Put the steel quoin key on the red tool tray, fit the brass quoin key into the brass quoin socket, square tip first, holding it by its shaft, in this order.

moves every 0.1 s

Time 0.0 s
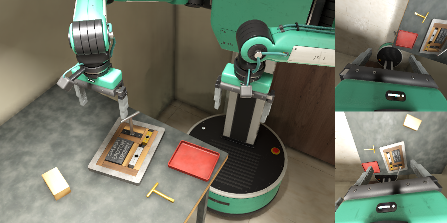C546 R462658406500600499409500541110e453618499 L548661404499600499409500541110e641618408

R501499501 L501499501
R503502503498505501500 L509499498
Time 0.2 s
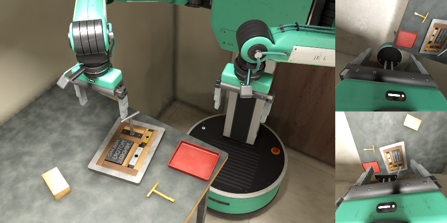C546 R462658406500600499409500541110e453618499 L548661404499600500409500541110e641618408

R506507506496513502496 L520499493
R508512510494520504500 L531499488
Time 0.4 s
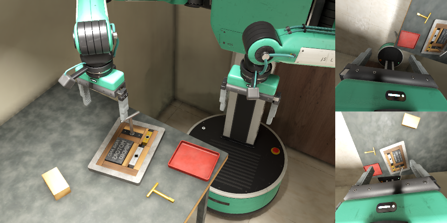C546 R463661407498600496415500552106e451618501 L553661402500600499409500541110e645618408

R510515512492524506497 L537499486
R511516512492526507500 L534500487
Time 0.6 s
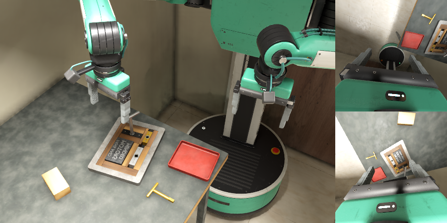C546 R465664410492599491425500567103e449618505 L561661398499600500409500541110e652620408

R511516512493527507500 L527499489e522503502
R510517512493528508500 L517499494e512500502
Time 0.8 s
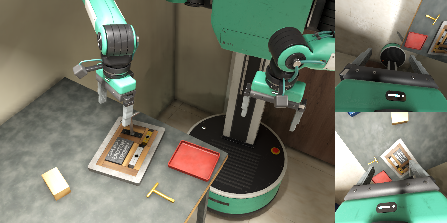C546 R467668412484598489440500580103e448618507 L566660396499600500409499541110e657620409

R510517513494527508495
R510517513495527509500
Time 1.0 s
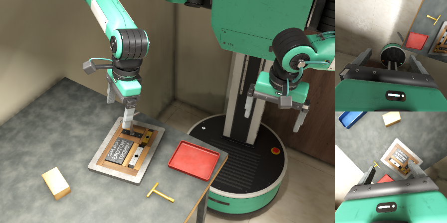C546 R469672414476596488457500590098e447617508 L567661396499600500409500541110e659620409

R510517513496527509500e509494489
R511517512497528510500
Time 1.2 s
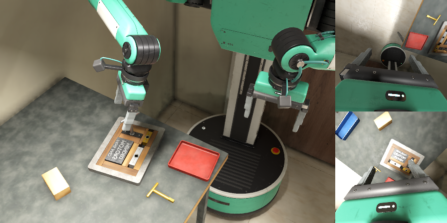C546 R471676417468594492476500597098e449616506 L566660396499600499409500541110e658620409

R511516513498527510495
R511517513499527510500
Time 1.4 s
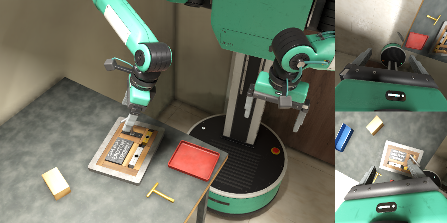C546 R473679419460591498495500600093e451614503 L567661396499600500409500541110e658620409

R509517514500527510500
R509518514501527510500
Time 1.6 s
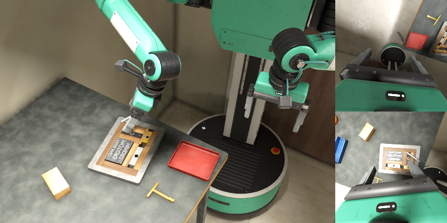C546 R475683422454588507515500599093e454615498 L567661396500600500409500541110e658620409

R509518514502527510495
R509519515503527510500e520508474 L501499501
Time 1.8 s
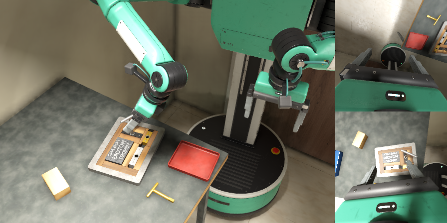C546 R477687424450585518534500594088e458616494 L567661396500600499409500541110e658620409

R508520516504527510500
R508521517505527509500
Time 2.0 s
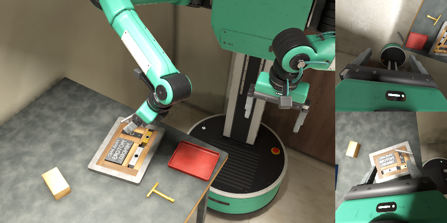C546 R479692428449580531552500585088e461618489 L567661396499600499409500541110e659620409

R507522518506527508496 L500499501
R503525520506525507500
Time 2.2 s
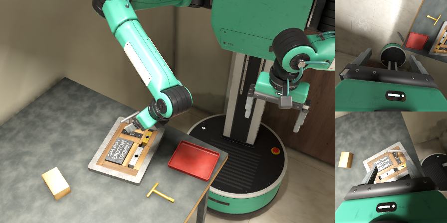C546 R480695430451577541564500577084e464622485 L567661396499600499409500541110e659620409

R498529522505521506500
R494526521503513504500
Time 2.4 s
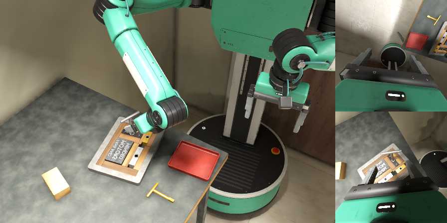C546 R479703436456572553578500563084e464626483 L567661396499600500409500541110e659620409

R492518516
R494510510500501500500
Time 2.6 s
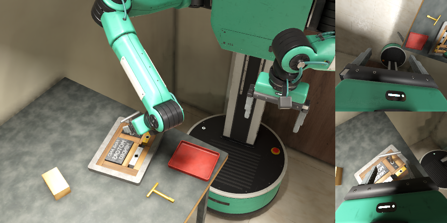C546 R478706438457572555579501562084e462629484 L567661396499600500409500541110e659620409

R497505506
hold
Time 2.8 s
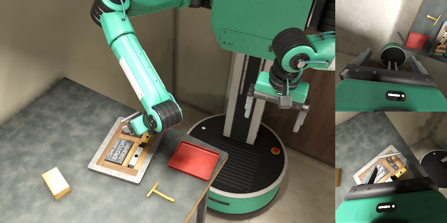C546 R477707439457572555579500561084e461629484 L567661396499600499409500541110e659620409

hold
hold
hold
R500499501
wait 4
R500499502 L501499502
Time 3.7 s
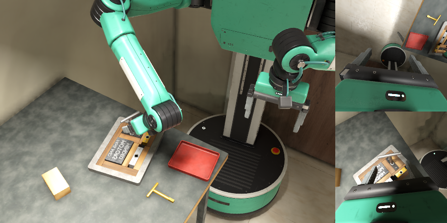C546 R477707439457572555579500561084e461629484 L567661396499600500409500541110e659620409

L501498502
L500498502
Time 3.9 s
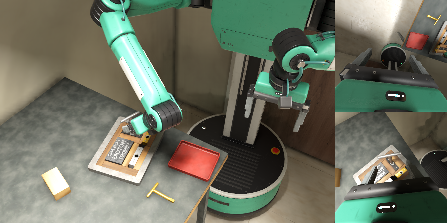C546 R477707439457572555579500561084e461629485 L567660396499600500409500541110e659620409

hold
hold
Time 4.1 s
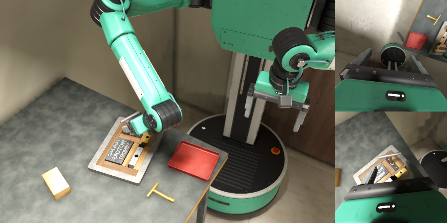C546 R477707439457572555579500561084e461629485 L567660396499600499409500541110e659620409

R500500502500500500476
R497504505
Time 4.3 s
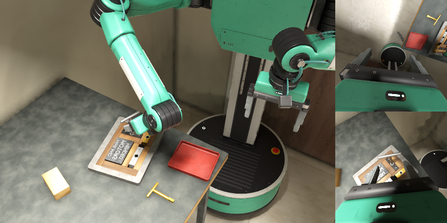C546 R477708439457572555579500561061e461629485 L567660396499600500409500541110e659620409

R494510508500499499467
R491514511
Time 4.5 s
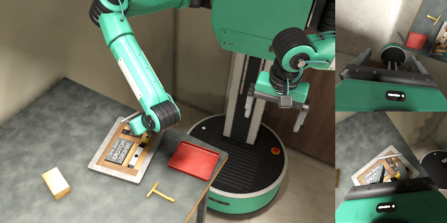C546 R476710441457572554578500562038e460630486 L567660396499600500409500541110e659620409

R490514512500499499491
R492513511
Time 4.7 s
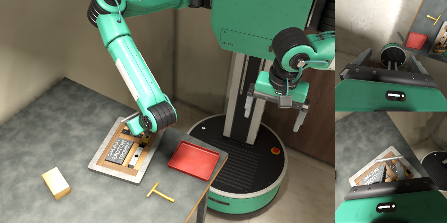C546 R473713443457572554578499563030e458632487 L567660396499600500409500541110e659620409

R494510509
R497505506
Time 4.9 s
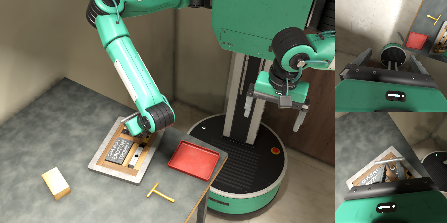C546 R472716445457572554578499563030e457633488 L567660396499600500409500541110e659620409

hold
hold
R500499501500500500470
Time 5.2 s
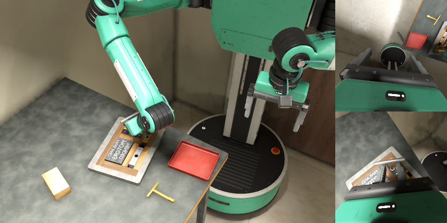C546 R472716445457572554578499563030e456633489 L567660396499600500409500541110e659620409

hold
hold
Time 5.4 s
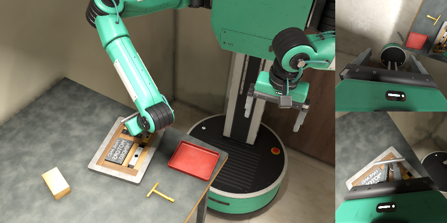C546 R472716445457572554578499563013e456633489 L567660396499600500409500541110e659620409

hold
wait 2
R501496501
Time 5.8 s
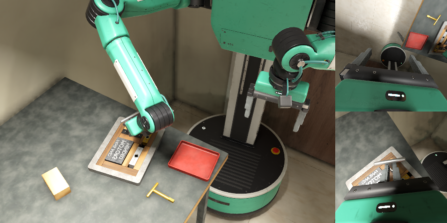C546 R472716445457572554578499563010e456633489 L567660396499600500409500541110e658620409

R501492501e503495498
R500486501
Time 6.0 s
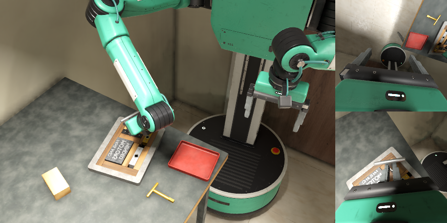C546 R472714445457572554578499563010e456632489 L567660396500600500409500541110e658620409

R501482500499500499500
R502475499493498494500
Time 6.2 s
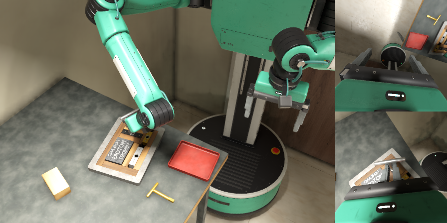C546 R472711445458573554578499563010e456630490 L567660396499600500409500541110e659620409

R505471498487495489500
R513475495482493484500
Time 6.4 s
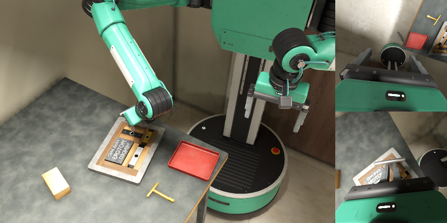C546 R473705444461580545576499565010e452626495 L567660396499600500409500541110e659620409

R522484490481493482500
R531493485481493480500
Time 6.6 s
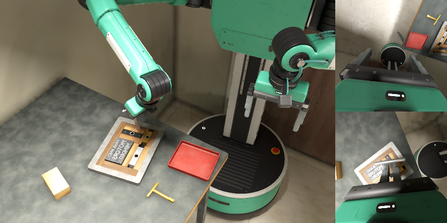C546 R476702443468588535573500569010e448624502 L567660396499600499409500541110e659620409

R536500481481493480500e488507515 L501500500
R539504480482493479500
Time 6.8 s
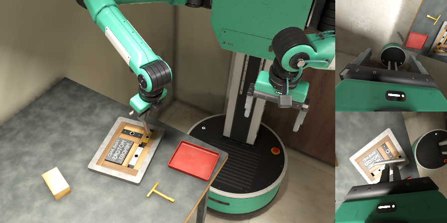C546 R483701439479596521569499572010e446625505 L567660396499600499409500541110e659620409

R540506481483492479500
R540509481483492478500
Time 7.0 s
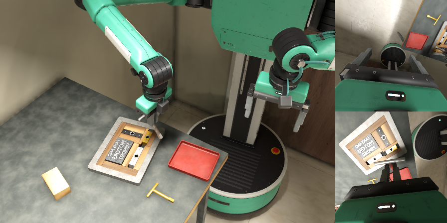C546 R493703434496600504564499577010e444629507 L567660396499600500409500541110e659620409

R540511481483493477500
R540513481484493477500
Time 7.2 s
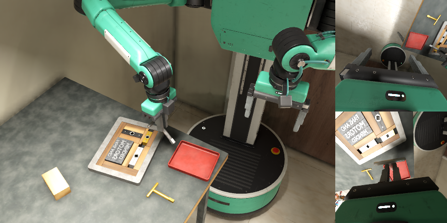C546 R501705429512599492559499580010e442634509 L567660396499600499409500541110e659620409

R541515481484493476500e495533502
R539518481485493476500
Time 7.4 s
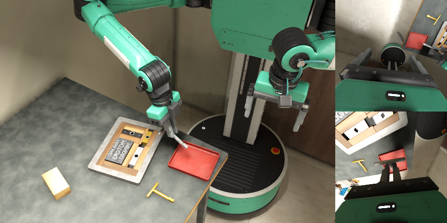C546 R509708425528594482555499584010e440641510 L567660396499600499409500541110e659620409

R536521483486493476500
R528527487487493477500
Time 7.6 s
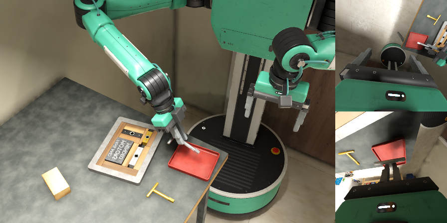C546 R516712421544586475550499586010e440649511 L567660396499600499409500541110e659620409

R519531492489494480500
R510528497492496486500
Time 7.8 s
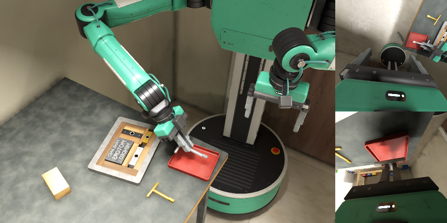C546 R520718419557576470546500589010e439659512 L567660396499600500409500541110e659620409

R504520500496498491500
R501511501498499495500
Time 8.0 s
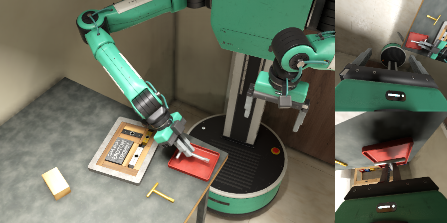C546 R521722419562572469545500590010e439665514 L567660396500600500409500541110e659620409

R501505501
hold
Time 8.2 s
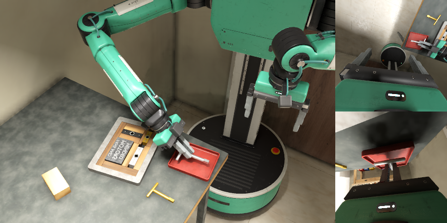C546 R521724419564570469544500590010e439667515 L567660396499600499409500541110e659620409

R501500501
hold
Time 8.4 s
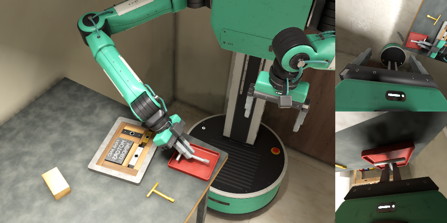C546 R521724419564570469544500590010e439667515 L567660396499600499409500541110e659620409

hold
hold
R501504501499500499500
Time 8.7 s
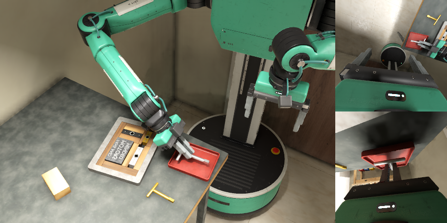C546 R521724419564570469544500590010e439667515 L567660396500600499409500541110e659620409

R501509501
R500510501
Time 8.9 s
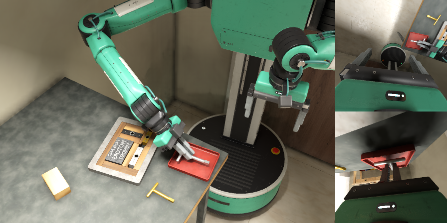C546 R521726419565569468544500590010e440668515 L567660396499600499409500541110e659620409

R500507501
R501504501
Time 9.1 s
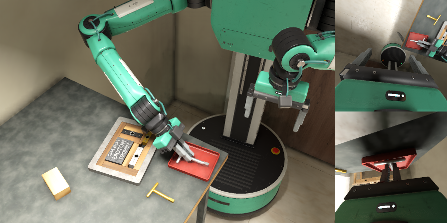C546 R521728419565569468544500590010e440669515 L567660396500600499409500541110e659620409

R501501501
hold
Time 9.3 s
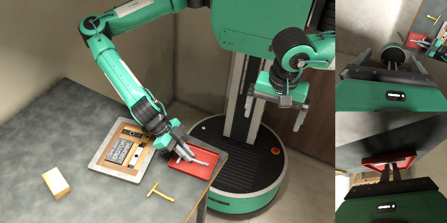C546 R521729419565569468544500590010e440669515 L567660396499600499409500541110e659620409

hold
R501500501500500500516
hold
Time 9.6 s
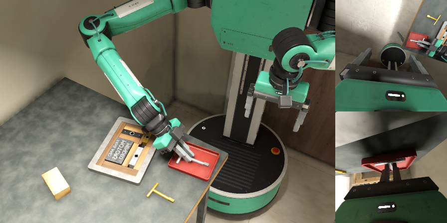C546 R521729419565569468544500590010e440669515 L567660396499600499409500541110e659620409

hold
hold
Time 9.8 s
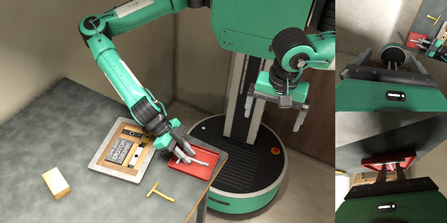C546 R521729419565569468544500590026e440669515 L567660396500600499409500541110e659620409

hold
hold
R500491501
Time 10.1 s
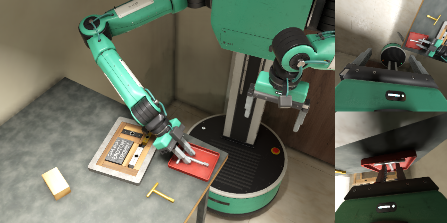C546 R521729419565569468544500590026e440670515 L567660396500600499409500541110e659620409

R500482500500500500505
R499469499e498483497
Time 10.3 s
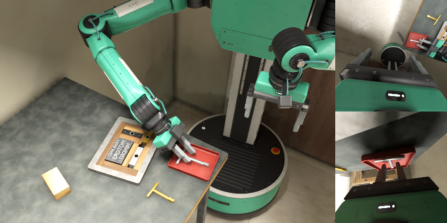C546 R521727419565569468544500590028e439668515 L567660396500600500409500541110e659620409

R496461496500501501510
R485462485501503503500
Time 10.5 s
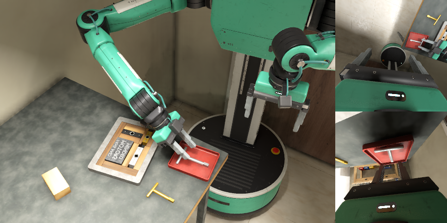C546 R520718418564569468545500590041e439663515 L567660396500600499409500541110e659620409

R474471473502503503510
R466483464502503503500
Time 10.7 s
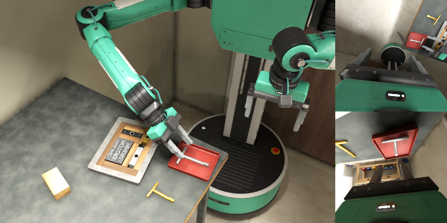C546 R517712414562571467546500589050e439660513 L567660396499600499409500541110e659620409

R463493461502504503510
R462500461501504503500
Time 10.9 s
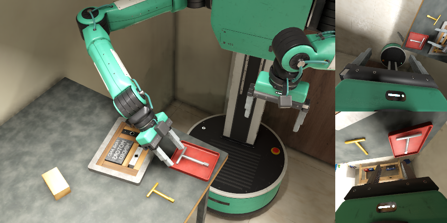C546 R507710404560573467549499587061e441659509 L567660396500600499409500541110e659620409

R463504461501504503505
R471515467501503503500
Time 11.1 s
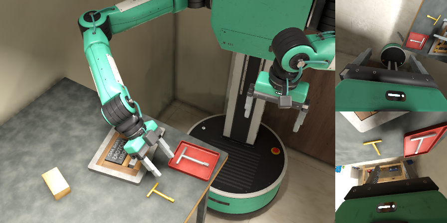C546 R499710396558574466551499586066e443660505 L567660396500600499409500541110e659620409

R482523474501503503500
R493524485e512508484
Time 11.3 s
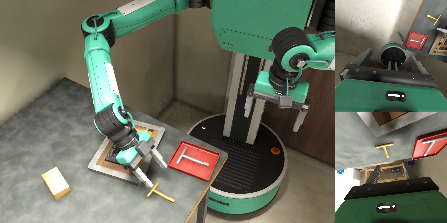C546 R494715390556576466553499585066e446662501 L567660396500600499409500541110e659620409

R500519494500501502500
R502511500
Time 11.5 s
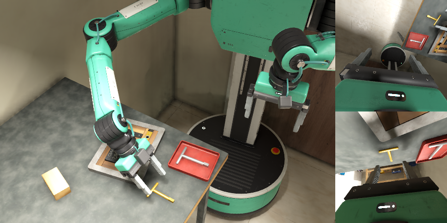C546 R494720388555576466553500585066e448663499 L567661396500600500409500541110e659620409

R502504501500501501500
R501501501
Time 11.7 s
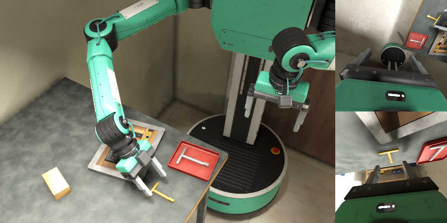C546 R494721389554577466554500584066e448663499 L567660396499600499409500541110e659620409

hold
hold
hold
